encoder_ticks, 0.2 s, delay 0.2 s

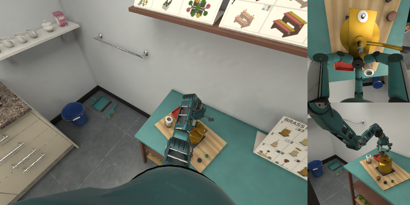R joints -1 33 66 -32 -75 -124, 601 -49 170, 0 1 -100, -59 80 1, 29, tips 0 -24 134, 19 11 135, -19 11 136. Torso joints 829. Base. Camera 100 27 918, 58 22 -78, 35 -93 0
2039,2423,2795,1680,1192,639,29,0,-24,134,19,11,135,-19,11,136,829,0,0,2048

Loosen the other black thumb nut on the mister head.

2022,2569,2517,1596,993,1112,12,0,-15,132,9,5,129,-8,5,129,829,0,0,2048
